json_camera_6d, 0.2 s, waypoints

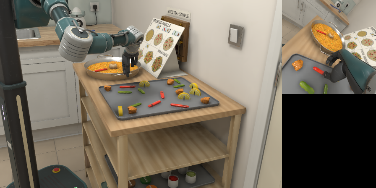R -68 -102 1403, -2 93 37, -17 -37 91, 27, tips 14 26 125, 24 67 126, 6 68 125, -10 40 66, -21 39 60. Base. Camera 519, 1 -92 -38
{"arm": {"position": [-0.068, -0.102, 1.403], "rotation": [-0.986, 0.045, -0.162, -0.167, -0.372, 0.913], "gripper": 0.027, "thumb": [0.014, 0.026, 0.125], "index": [0.024, 0.067, 0.126], "middle": [0.006, 0.068, 0.125], "ring": [-0.010, 0.040, 0.066], "little": [-0.021, 0.039, 0.060]}, "base": [0.000, 0.000, 0.000]}

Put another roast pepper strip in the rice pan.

{"arm": {"position": [-0.065, -0.100, 1.399], "rotation": [-0.987, 0.044, -0.157, -0.162, -0.366, 0.916], "gripper": 0.027, "thumb": [0.015, 0.026, 0.125], "index": [0.024, 0.068, 0.126], "middle": [0.006, 0.067, 0.125], "ring": [-0.010, 0.040, 0.065], "little": [-0.021, 0.039, 0.060]}, "base": [0.000, 0.000, 0.000]}
